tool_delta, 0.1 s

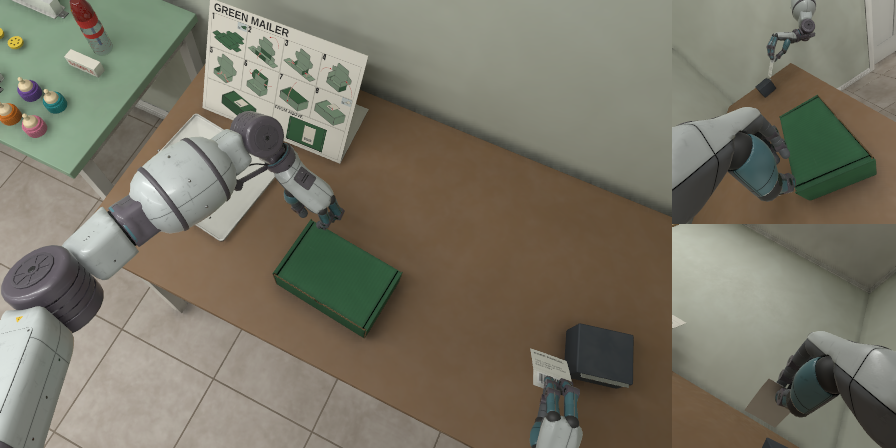R 414 1063 119, 28 47 84, 15 -88 44, 0, tips 22 47 152, 29 64 154, 6 64 154. L -48 1101 493, 3 100 -1, -89 3 45, 27, tips 22 -34 153, 30 -82 155, 5 -82 154. Base. Camera 1260, 0 92 40, 100 0 0

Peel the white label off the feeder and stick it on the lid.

R557505510500498501500t500505499i500495498m500498499 L500500502500500500500t500500500i500501499m500500500 B500500500
